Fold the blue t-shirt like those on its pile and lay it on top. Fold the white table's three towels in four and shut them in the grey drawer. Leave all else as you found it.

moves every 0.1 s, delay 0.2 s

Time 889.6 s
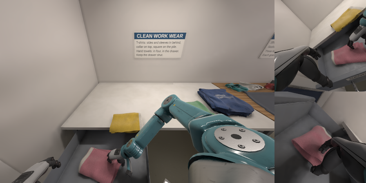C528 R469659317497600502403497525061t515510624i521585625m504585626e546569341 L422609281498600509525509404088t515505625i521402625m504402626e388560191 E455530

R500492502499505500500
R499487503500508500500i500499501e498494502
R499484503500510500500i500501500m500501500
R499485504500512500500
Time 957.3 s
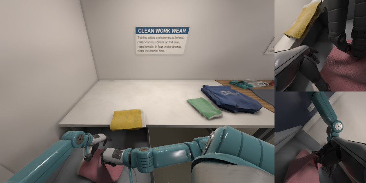C528 R461627305449585513418447522000t512541623i522551626m505547622e577599307 L446641327495600492451491413096t509528615i523380617m504422625e425572242 E455530

L502508490500503499500
L500508488500502500500
L498507487
L497504489500500500500
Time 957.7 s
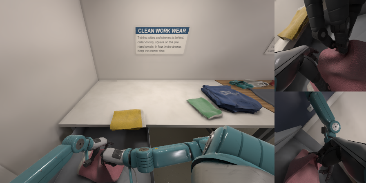C528 R461627305449585513418447522000t512541623i522551626m505547622e577599307 L448645322495600493445491417096t509528615i523380617m504422625e424574241 E455530

L497502491
hold
L500501498
hold
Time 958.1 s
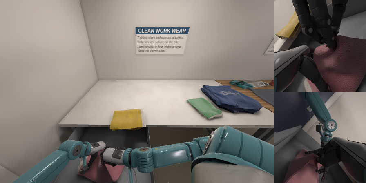C528 R461627305449585513418447522000t512541623i522551626m505547622e577599307 L447646318495600493445491417096t509528615i523380617m504422625e419575237 E455530

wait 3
L498498500
L496497500
L493497499
L492498499500499500500
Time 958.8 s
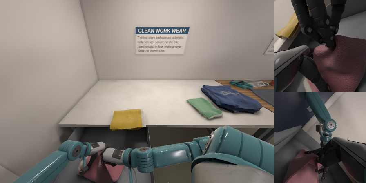C528 R461627305449585513418447522000t512541623i522551626m505547622e577599307 L447646318495600492445491417096t509528615i523380617m504422625e419575236 E455530

L490499499500498500500
L489500499500497500500
L489501500500497500500
L491502500500497500500
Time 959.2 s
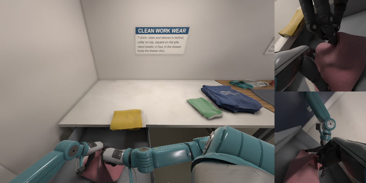C528 R461627305449585513418447522000t512541623i522551626m505547622e577599307 L444645317495600493446491416096t509528615i523380617m504422625e417574235 E455530

L493504500
L495506500
L498507501
L499506501
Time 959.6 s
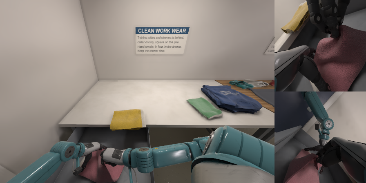C528 R461627305449585513418447522000t512541623i522551626m505547622e577599307 L439646317495600492449491414096t509528615i523380617m504422625e416575234 E455530

L499504500
hold
hold
hold
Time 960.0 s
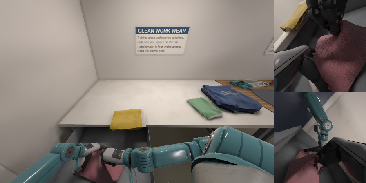C528 R461627305449585513418447522000t512541623i522551626m505547622e577599307 L439648318495600493449491414096t509528615i523380617m504423625e418576235 E455530

R501502503500500498500
R503504505499500496500
R505507508498500494500t507534482e499490514
R507509510498500493500e499488516
R507510511498500492500
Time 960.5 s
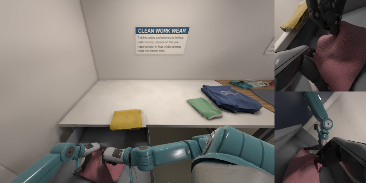C528 R462628306452587513416450522000t512541623i522551626m505547622e577598309 L439648318495600493449492414096t509528615i523380617m504423625e418576234 E455530

R507511510497500491500
R507511510497500491500
R507512510498500492500
R506512510498500492500
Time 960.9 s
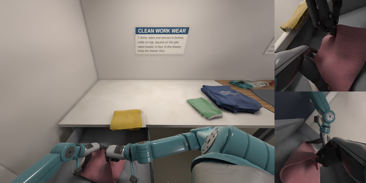C528 R465633310463592509411461524000t512541623i522551626m505547622e576594315 L439648318495600493449492414096t509528615i523380617m504423625e418576235 E455530

R505513510498500492500
R505513509498500492500
R504514506497500492500
R502515501497500492500
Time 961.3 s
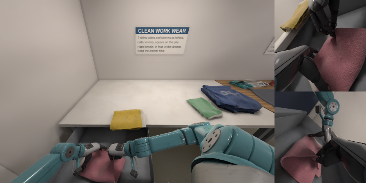C528 R468639314474596507407473525000t512541623i522551626m505547622e575591319 L439648318495600493449492414096t509528615i523380617m504423625e418576234 E455530

R501515498498500493500m500495497
R501512496499500495500
R501509496499500497500
hold
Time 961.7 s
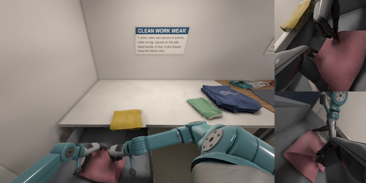C528 R470645315484599504405484525000t512541623i522551626m504547622e572591321 L439648318495600493449492414096t509528615i523380617m504423625e418576235 E455530

R500502499500500499500
hold
hold
hold
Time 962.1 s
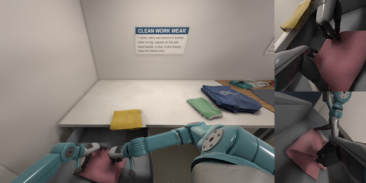C528 R470647314486599503404486525000t512541623i522551626m504547622e571592321 L439648318495600493449492414096t509528615i523380617m504423625e418576235 E455530

Rt507533483m501496498
Rt505523490i497481491m500501500
Rt503502498i499502499m500511502
Rt503487501i499509498m500513502
Rt503485501i499513499m500512502
Rt504483502i499515499m500516503
Rt501493501m500514503
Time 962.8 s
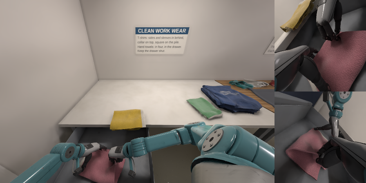C528 R470647314486599503404486525005t514537623i521556625m504556623e571592321 L439648318495600493449492414096t509528615i523380617m504423625e418576235 E455530

Rt500499500i500503500m500510501
Rm500501500
Rm500497500
Rt500505499i500501500m500498500
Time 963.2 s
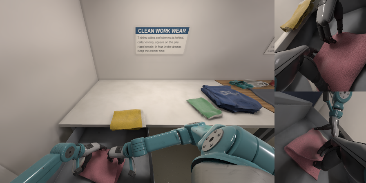C528 R470647314486599503404486525028t516526624i521568625m504571625e571592321 L439648318495600493449492414096t509528615i523380617m504423625e418576235 E455530

Rt500510498i500498499m500498499
Rt501514497i500495499m500497499
hold
hold
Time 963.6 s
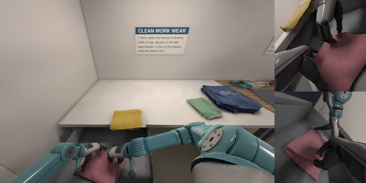C528 R470647314486599503404486525020t515533623i521567624m504568625e571592321 L439648318495600493449492414096t509528615i523380617m504423625e418576235 E455530

Rt500501500i500499500
Rt499498501i500501500
Rt499496502i500502501
Rt499496502
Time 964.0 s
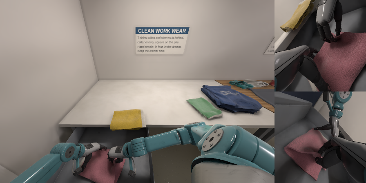C528 R470647314486599503404486525009t516540622i521563624m504565625e571592321 L439648318495600493449492414096t509528615i523380617m504423625e418576235 E455530

Rt500496502i500502501
Rt500498501
hold
hold
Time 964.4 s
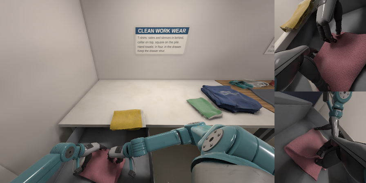C528 R470647314486599503404486525014t515536624i521565625m504565625e571592321 L439648318495600493449492414096t509528615i523380617m504423625e418576235 E455530

R504500500500501501500t500499500m500500501
R508499500
R512498501501502502500
R513496502501504503500
R512495503501505504500
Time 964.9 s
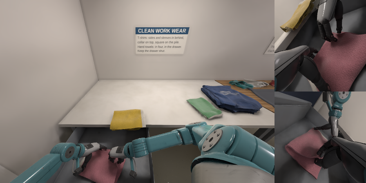C528 R472647314486599503405485526016t515535624i521565625m504566625e573591320 L439648318495600493449492414096t509528615i523380617m504423625e418576235 E455530

R509493505502506504500t500494500
R506490508502507504500t500493500i500501500m500501500
R505488510502508504500
R503489510501506504500
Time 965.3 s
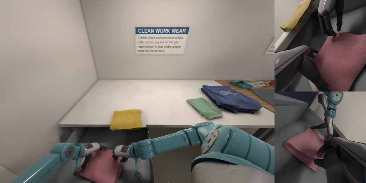C528 R476645315481598506407480531016t515534624i521565625m504565625e579590318 L439648318495600493449492414096t509528615i523380617m504423625e418576234 E455530

R502491508501504503500
hold
hold
R500500500
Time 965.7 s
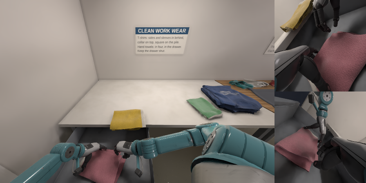C528 R477639319476597510412474540024t515528624i521566625m504566626e582588317 L439648318495600493449492414096t509528615i523380617m504423625e418576234 E455530

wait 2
R496501504500501500500
R492501507
R489502510500502500500
R487503513e486505505
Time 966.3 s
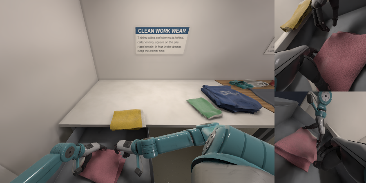C528 R477639320476596511413474541024t515527624i521566625m504566626e582589317 L439648318495600493449492414096t509528615i523380617m504423625e417576235 E455530

R486505513500502500500e486505505
R487506512500502500500
R490507509500502500500
R491508508500502500500
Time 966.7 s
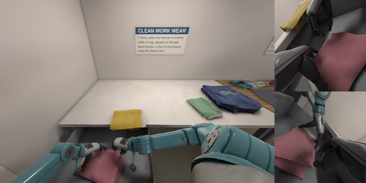C528 R472640325476596511414474543024t515527624i521566625m504566626e577591318 L439648318495600493449492414096t509528615i523380617m504423625e418576234 E455530

R493509507500502500500
R494509506500502500500
R496511504
R497513503
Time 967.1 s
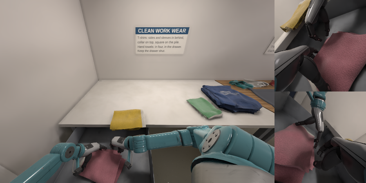C528 R468644328477597512415474545024t515527624i521566625m504566626e572594318 L439648318495600493449492414096t509528615i523380617m504423625e418576234 E455530

R499512501
R500509501
R500506501
hold
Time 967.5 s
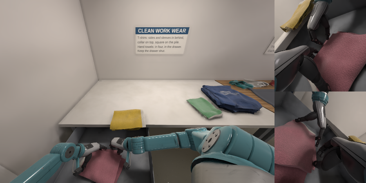C528 R466649330477597512415474546024t515528624i521566625m504566626e571596316 L439648318495600493449492414096t509528615i523380617m504423625e418576234 E455530

Rt500498501
Rt500497501
hold
Rt500496501 L499502500
L498502500
Rt500495502 L496502500498499501500
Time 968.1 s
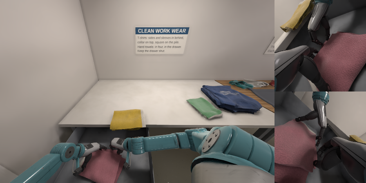C528 R466649330477597512415474546022t515529624i521566625m504566626e570596316 L439648318495600493449492414096t509528615i523380617m504423625e417576235 E455530

L494502501
L493502501498499501500
Rt500495501 L494501501498499501500
Rt500494501 L494501501497499501500
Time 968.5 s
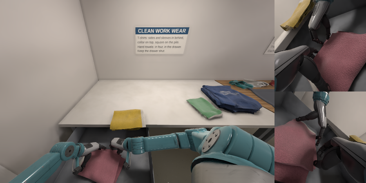C528 R466649330477596512415474546022t515529625i521566625m504566626e570596316 L437648318495600492450490414096t509528615i523380617m504423625e418576235 E455530

L493501501497499501500
Rt499493501 L492501501498499502500
L492501502498499502500
L493502502
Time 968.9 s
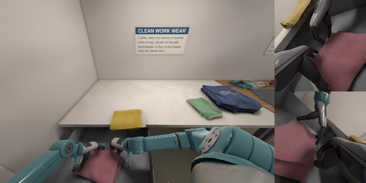C528 R466649330477596512415474546022t515529625i521566625m504566626e570596316 L435648318494599489451487414096t509528615i523380617m504422625e419575237 E455530

Rt499492500 L495502501498499501500
L496501500
L496501500499499501500
Rt499492501
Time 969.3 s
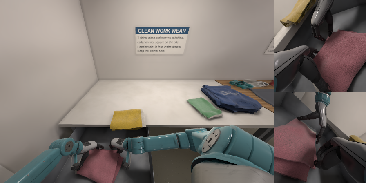C528 R466649330477596512415474546022t515529624i521566625m504566626e570596316 L434648319493599487452485414096t509528615i523380617m505422625e420574238 E455530

Rt499492502
Rt499491502
hold
L497502500
L495502500
L494502500500498501500
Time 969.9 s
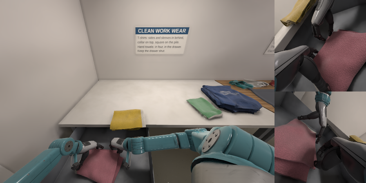C528 R466649330476596512415474546023t515528624i521566625m504566626e570596316 L433648319493599486452485414096t509528615i523380617m504422625e420574238 E455530

L493502501
Rt499491502 L492502501499498501500
Rt499490502 L492502501499498500500
L492502501499498500500
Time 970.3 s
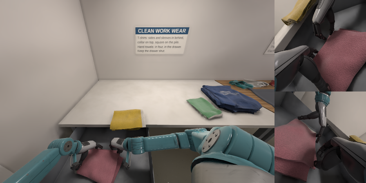C528 R466649330476596512415473546023t515528624i521566625m504566626e570596316 L432648319493599487453485413096t509528615i523380617m505422625e420574238 E455530

Rt499490501 L492502501500498500500
L493502501500498501500
L493503500499498501500
L493502500499498501500
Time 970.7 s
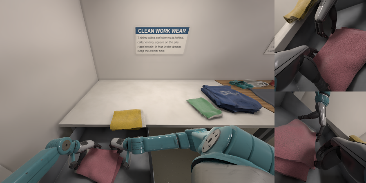C528 R466649330476596512415473546024t515528625i521566625m504566626e570596316 L429648320494599487455485412096t509528615i523380617m504422625e421574239 E455530

L492502501
L493502501500498500500
L495502500
hold
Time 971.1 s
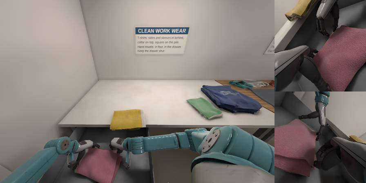C528 R466649330476596512415473546024t515528624i521566625m504566626e570596316 L427648320493599486457484411096t509528615i523380617m505422625e421574239 E455530

Rt498490501 L497502500499499501500
hold
hold
hold
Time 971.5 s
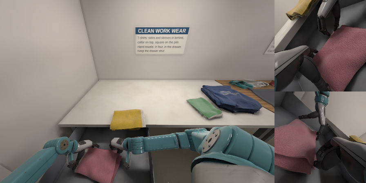C528 R466649330476596512415473546024t515528624i521566625m504566626e570596316 L426648320494599486458485410096t509528615i523380617m505423625e421574239 E455530

L497502500500499500500
L495502501500498500500
Rt498490502 L494501501500497500500
L495500501500497500500
L496497502501498500500
Rt499489501 L498495502502499499500
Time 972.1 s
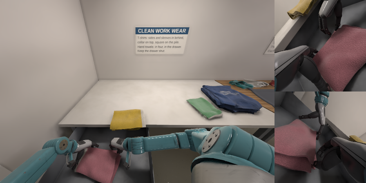C528 R466649330476596512415473546024t515527624i521566625m504566626e570596316 L425648320494599486460485409096t509528615i523380617m505423625e421574239 E455530

L500496503502499499500
L501499505502499499500
L504500507
Rt499491501 L504500507502499500500
